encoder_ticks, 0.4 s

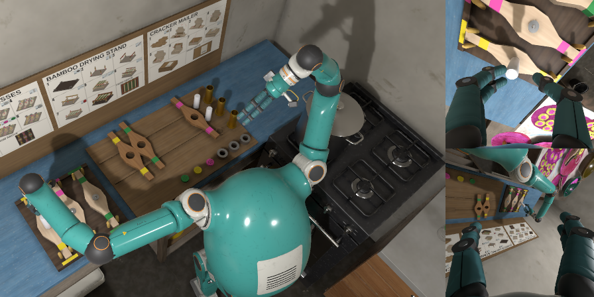R joints 169 53 -50 79 -37 93 154, 182 37 636, 0 67 -75, -64 58 51, 126, tips 0 -75 146, 12 74 147, -12 74 147. L joints 129 131 -105 83 -81 93 -160, 291 691 153, 3 1 -100, -74 -68 -3, 42, tips 0 30 145, 12 -29 146, -12 -29 146. Torso joints 398. Base. Camera -447 534 1600, 46 -32 -83, -39 -91 13
3973,2647,1474,2947,1632,3105,3801,126,0,-75,146,12,74,147,-12,74,147,3517,3537,854,2988,1121,3104,225,42,0,30,145,12,-29,146,-12,-29,146,398,0,0,2048

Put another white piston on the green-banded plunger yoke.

3972,2648,1474,2948,1632,3104,3801,126,0,-75,146,12,74,147,-12,74,147,3511,3666,915,3264,1114,3141,384,43,0,31,145,12,-29,146,-12,-30,147,398,0,0,2048
